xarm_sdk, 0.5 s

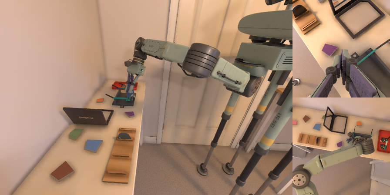R 774 -125 123, 32 34 -89, 68 -73 -3, 1. Base. Camera 772 536 440, -12 -87 -48, -99 12 3
arm.set_servo_cartesian([774.3, -124.7, 123.0, -178.0, -27.6, 42.2])
arm.set_gripper_position(6)
base.move(0.0, 0.0, 0.0)

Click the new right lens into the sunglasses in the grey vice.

arm.set_servo_cartesian([768.7, -200.6, 123.1, -175.1, -30.7, 61.0])
arm.set_gripper_position(0)
base.move(0.1, 0.2, 0.0)
